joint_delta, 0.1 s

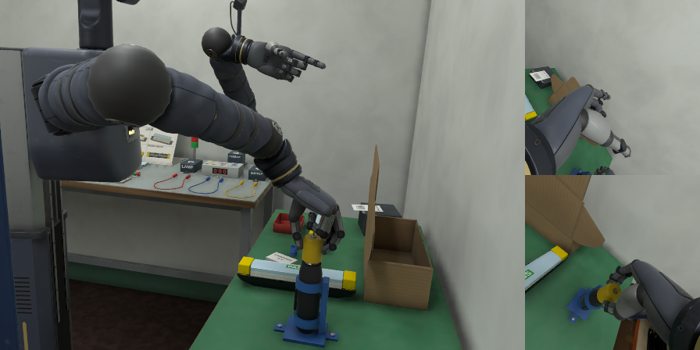R joints 110 60 -123 123 -129 63 -96, 514 -259 187, 0 0 -100, 99 -15 0, 29, tips 15 24 124, 24 68 125, 7 68 126, -10 42 56, -22 41 51. L joints 71 17 -44 132 20 -102 143, 502 -8 517, 56 -82 -14, -80 -58 17, 72, tips 15 12 123, 16 -105 124, 6 -43 75, -10 -40 66, -21 -39 60. Torso joints 726. Base. Camera 373 -1054 516, 5 97 -24, 100 -4 5

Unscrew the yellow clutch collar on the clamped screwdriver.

R500500500502499504506485t500510498i499495499m500495498r500501499l501500500 L501499500500500499500499t500500500i500500500m500500500r500500501l500500500 B500500500
